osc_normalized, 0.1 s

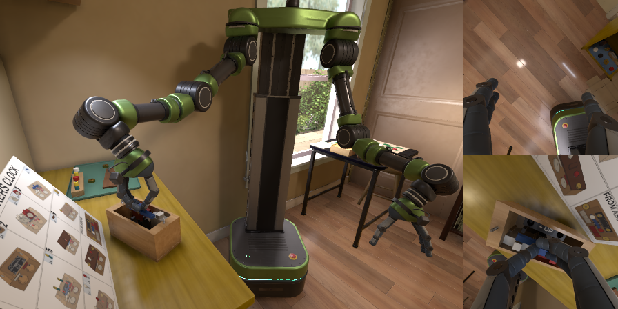R 664 -496 934, -3 0 -100, -3 -100 0, 0, tips 0 -10 145, 12 2 143, -12 13 147. L 613 282 767, 22 -6 -97, -25 -97 0, 126, tips 0 75 145, 12 -74 147, -12 -74 147. Base. Camera 1159 -273 1258, -94 2 -34, 1 100 3

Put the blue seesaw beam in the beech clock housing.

[0.002, 0.000, -0.015, 0.000, 0.000, 0.000, 1.00, 0.000, 0.000, 0.000, 0.000, 0.000, 0.000, 0.000, 0.000, 0.000, 0.000, 0.000, 0.000, 0.000, 0.000, 0.000, -1.00, 0.000, 0.000, 0.000, 0.000, 0.000, 0.000, 0.000, 0.000, 0.000, 0.000, 0.000, 0.000]
